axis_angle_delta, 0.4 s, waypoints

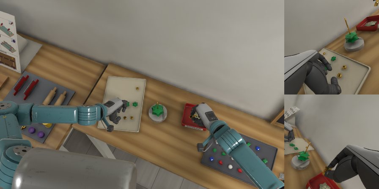R 490 -93 1021, 11 41 -91, 75 56 34, 0, tips 15 38 124, 16 55 125, 6 45 62. L 403 190 927, 2 -21 -98, -100 2 -2, 12, tips 17 -28 106, 18 -66 107, 6 -44 74. Base. Camera 68 -161 2038, 37 25 -89, 45 -89 -7

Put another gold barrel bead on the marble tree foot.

right position: 0.0 0.0 0.0; gripper: 0.1; thumb: 0.2 0.9 -0.3; index: 0.2 -0.9 -0.3; middle: 0.0 0.0 0.0
left position: -0.1 0.1 -0.2; rotation: 0.05 0.80 -0.60 0.4; gripper: 1.0; thumb: 0.0 -0.3 -0.1; index: -0.1 0.1 0.0; middle: -0.1 0.0 0.0
base: 0.0 0.0 0.0
